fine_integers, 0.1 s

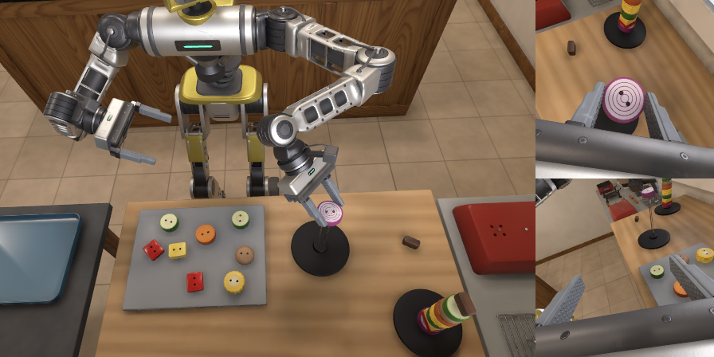R 386 -66 1116, 12 93 -34, 99 -14 -4, 110. L 552 317 1077, 45 53 -72, 76 -64 0, 50. Camera 881 213 1732, -53 -3 -85, -2 100 -3
38633,-6556,111576,-15938,-13355,-10750,11000,55209,31720,107714,-24044,-11196,-9770,5049

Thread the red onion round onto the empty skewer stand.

38637,-6565,111575,-15920,-13368,-10737,11000,55156,31700,105326,-24065,-11181,-9725,4494
